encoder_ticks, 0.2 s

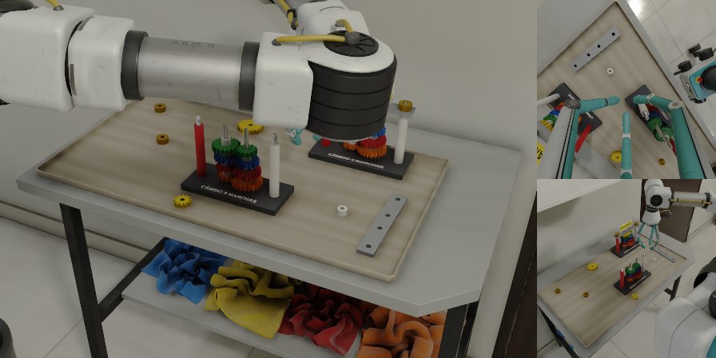R joints 83 68 -77 118 87 -94 -69, 523 -346 158, -1 1 -100, -47 88 1, 29, tips 0 -21 199, 18 11 200, -18 10 199. Torso joints 291. Base. Camera -379 -822 739, 71 43 -55, 52 -85 0
2995,2823,1170,3391,3041,980,1268,29,0,-21,199,18,11,200,-18,10,199,291,0,0,2048

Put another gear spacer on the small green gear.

2958,2852,1121,3333,2991,1060,1186,29,0,-21,199,18,11,199,-18,10,199,290,0,0,2048
